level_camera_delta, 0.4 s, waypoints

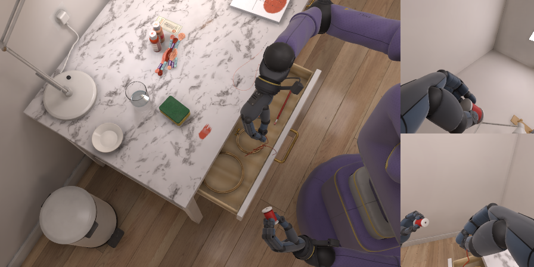R 91 922 322, 23 79 -57, -90 -4 -43, 0, tips 17 40 105, 26 40 106, 7 40 106. L 116 998 116, -46 -38 80, 71 38 59, 9, tips 17 -27 105, 26 -51 107, 7 -51 107. Camera 1976, -7 94 34, 100 7 0

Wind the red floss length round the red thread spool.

R515495405477515482500t506534476i500475480m500485491 L500500500500500500491t499483494i500513494m500505499
